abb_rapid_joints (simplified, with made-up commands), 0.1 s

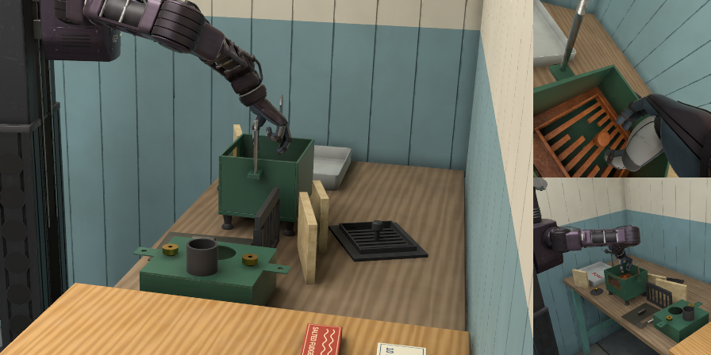R joints 86 43 -114 110 45 -60 83, 492 -130 175, -13 -4 -99, 99 4 -13, 38, tips 12 14 104, 20 64 105, 5 65 105, -8 34 56, -18 33 50. Torso joints 713. Base. Camera 516 -1966 683, -1 95 -30, 100 2 3
MoveAbsJ [86.3,42.8,-114.2,110.3,44.5,-60.4,82.9], v10, fine, tool0;
g_MoveTo 37.9;
Set_thumb [12.4,14.1,104.1];
Set_index [19.5,64.3,105.2];
Set_middle [5.2,64.8,105.3];
Set_ring [-8.2,33.8,55.6];
Set_little [-18.1,32.9,50.1];
Set_torso [712.5];
Set_base [0.0,0.0,0.0];

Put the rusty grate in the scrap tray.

MoveAbsJ [85.6,42.2,-114.0,109.7,43.8,-60.2,83.3], v50, fine, tool0;
g_MoveTo 38.5;
Set_thumb [12.5,13.7,104.1];
Set_index [19.5,64.5,105.3];
Set_middle [5.2,65.2,105.0];
Set_ring [-8.3,34.0,54.8];
Set_little [-17.6,32.8,49.4];
Set_base [-0.1,-0.1,0.0];
